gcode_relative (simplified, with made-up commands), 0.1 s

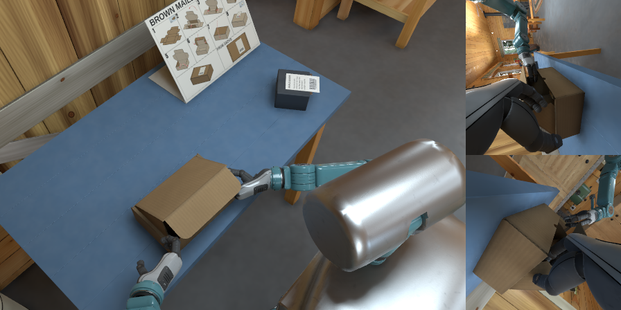R 499 -91 921, 99 13 -6, -13 99 0, 0, tips 16 39 123, 24 51 124, 4 53 124. L 454 188 937, 77 -15 -61, 14 99 -7, 56, tips 15 -11 124, 21 -82 125, 4 -82 126. Base. Camera 119 324 1823, 36 -44 -82, -74 -67 3

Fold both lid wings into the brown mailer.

T1 M100 (index) 0.2 1.8 0.7
T2 G91 G1 X0.2 Y-1.1 Z7.0 A0.6 B0.5 C-3.7 S55.2
